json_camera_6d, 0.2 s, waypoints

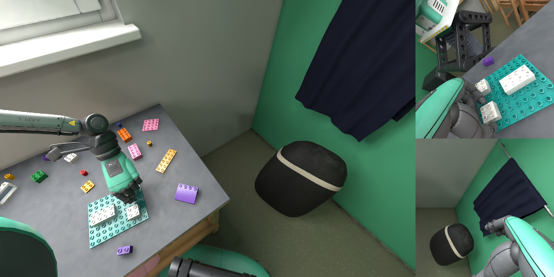R 400 -45 175, 4 61 79, 20 -78 59, 96, tips 15 -12 123, 21 106 124, 4 106 125, -13 107 122, -28 104 102. L -241 163 493, 3 61 79, -50 -67 54, 24, tips 17 -20 124, 14 -74 124, 6 -45 63, -10 -43 56, -22 -42 51. Base. Head 12 40. Camera 506, -5 -61 -79
{"right": {"position": [0.400, -0.045, 0.175], "rotation": [-0.978, -0.136, 0.159, 0.205, -0.779, 0.593], "gripper": 0.096, "thumb": [0.015, -0.012, 0.123], "index": [0.021, 0.106, 0.124], "middle": [0.004, 0.106, 0.125], "ring": [-0.013, 0.107, 0.122], "little": [-0.028, 0.104, 0.102]}, "left": {"position": [-0.241, 0.163, 0.493], "rotation": [-0.863, 0.418, -0.284, -0.504, -0.674, 0.540], "gripper": 0.024, "thumb": [0.017, -0.020, 0.124], "index": [0.014, -0.074, 0.124], "middle": [0.006, -0.045, 0.063], "ring": [-0.010, -0.043, 0.056], "little": [-0.022, -0.042, 0.051]}, "base": [0.000, 0.000, 0.000], "head": [0.210, 0.697]}

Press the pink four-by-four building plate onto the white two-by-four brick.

{"right": {"position": [0.399, -0.045, 0.175], "rotation": [-0.978, -0.136, 0.159, 0.205, -0.779, 0.593], "gripper": 0.096, "thumb": [0.015, -0.012, 0.123], "index": [0.021, 0.106, 0.124], "middle": [0.004, 0.106, 0.125], "ring": [-0.013, 0.107, 0.122], "little": [-0.028, 0.104, 0.102]}, "left": {"position": [-0.242, 0.144, 0.469], "rotation": [-0.837, 0.451, -0.310, -0.546, -0.653, 0.525], "gripper": 0.024, "thumb": [0.016, -0.019, 0.124], "index": [0.015, -0.073, 0.125], "middle": [0.006, -0.043, 0.070], "ring": [-0.010, -0.040, 0.061], "little": [-0.021, -0.039, 0.055]}, "base": [0.000, 0.000, 0.000], "head": [0.210, 0.697]}
